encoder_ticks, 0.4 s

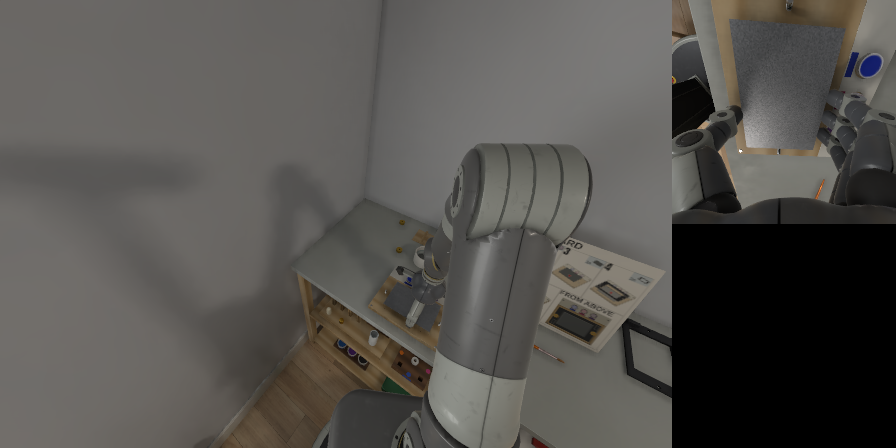R joints -6 24 -16 130 6 31 0, 460 -64 50, 1 -1 -100, 87 -49 2, 108, tips 0 -68 175, 30 63 178, 0 62 178, -30 62 178. Torso joints 732. Base. Camera 23 166 808, 73 9 -68, 12 -99 0
1983,2318,1865,3529,2116,2401,2046,108,0,-68,175,30,63,178,0,62,178,-30,62,178,732,0,0,2048

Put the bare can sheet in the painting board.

1992,2330,1873,3532,2131,2381,2042,104,0,-66,176,30,61,178,0,61,178,-30,60,178,733,0,0,2048
